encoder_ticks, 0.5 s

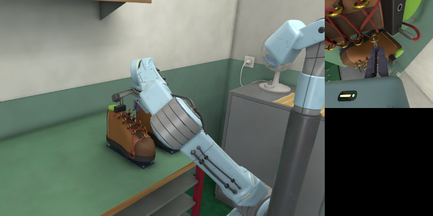R joints -71 46 -103 98 27 73 39, 561 55 186, 46 -25 -85, 88 1 48, 5. Torso joints 340. Base. Camera -193 708 563, 64 -68 -36, -71 -70 5
1238,2566,880,3160,2356,2876,2491,5,340,0,0,2048

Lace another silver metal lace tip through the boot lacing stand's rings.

1261,2473,954,3174,2420,2884,2432,0,340,0,0,2048
